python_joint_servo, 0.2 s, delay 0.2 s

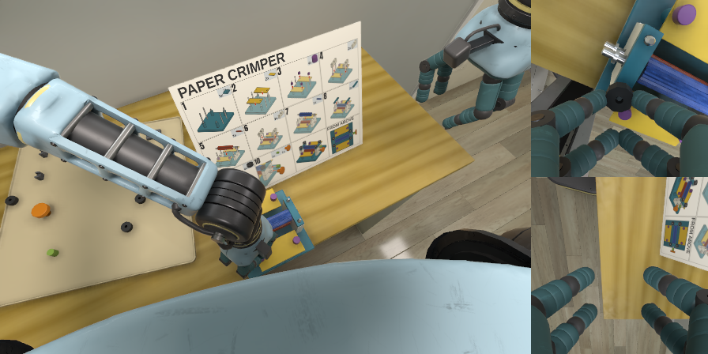R joints 101 91 -76 130 106 -109 28, 323 -343 305, 0 0 -100, 97 24 0, 40, tips 19 -28 131, 19 28 131, -19 28 131, -19 -28 132. L joints 103 7 -117 130 -94 58 69, 213 -11 98, -6 -5 -100, 62 -78 0, 17, tips 18 16 130, 19 -17 131, -19 -7 127, -19 6 127. Torso joints 763. Base. Head -13 63. Camera 114 -16 602, 44 -10 -89, -22 -98 0
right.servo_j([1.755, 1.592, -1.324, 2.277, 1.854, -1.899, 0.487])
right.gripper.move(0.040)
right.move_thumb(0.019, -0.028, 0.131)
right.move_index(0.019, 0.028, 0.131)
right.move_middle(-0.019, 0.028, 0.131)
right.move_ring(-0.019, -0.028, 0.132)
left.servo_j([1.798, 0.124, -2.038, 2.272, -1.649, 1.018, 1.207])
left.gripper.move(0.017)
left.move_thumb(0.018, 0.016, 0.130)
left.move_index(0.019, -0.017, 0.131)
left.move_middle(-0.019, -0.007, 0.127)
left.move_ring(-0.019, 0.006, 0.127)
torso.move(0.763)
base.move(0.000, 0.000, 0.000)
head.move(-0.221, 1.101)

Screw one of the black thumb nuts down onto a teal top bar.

right.servo_j([1.754, 1.592, -1.325, 2.276, 1.853, -1.898, 0.486])
left.servo_j([1.819, 0.113, -2.048, 2.266, -1.566, 1.069, 0.037])
left.gripper.move(0.002)
left.move_thumb(0.018, 0.007, 0.127)
left.move_index(0.019, 0.000, 0.125)
left.move_middle(-0.019, -0.003, 0.125)
left.move_ring(-0.019, 0.002, 0.125)
